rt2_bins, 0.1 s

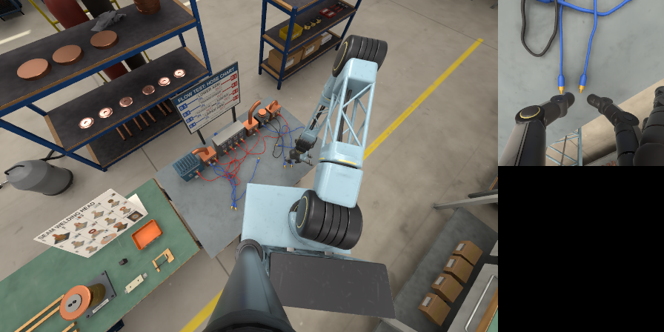R 513 -67 85, 1 -1 -100, 10 -99 1, 22, tips 0 -24 176, 30 125 157, 0 21 178, -30 124 157. Base. Head 5 68. Camera -3 208 1181, 38 4 -92, 9 -100 0

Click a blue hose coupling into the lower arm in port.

0 128 127 120 128 128 123 219 128 128 128 128 128 128 128 128 128 128 128 128 128 128 128 128 128
